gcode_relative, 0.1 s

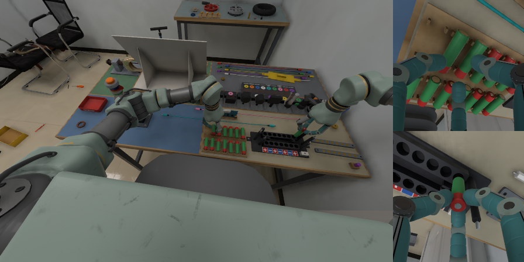R 476 -433 107, 0 0 -100, 1 -100 0, 13, tips 0 -15 146, 13 7 147, -12 6 146. L 468 -33 54, 0 -20 -98, 87 -49 10, 33, tips 0 24 146, 21 -12 147, -21 -12 146. Base. Camera 94 7 616, 51 8 -86, 14 -99 0

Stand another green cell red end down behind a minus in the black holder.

T1 G91 G1 X0.0 Y-0.3 Z-1.9 A0.0 B0.0 C0.0 S0.2
T2 G91 G1 X0.0 Y-0.2 Z-4.7 A0.0 B0.0 C0.0 S32.8
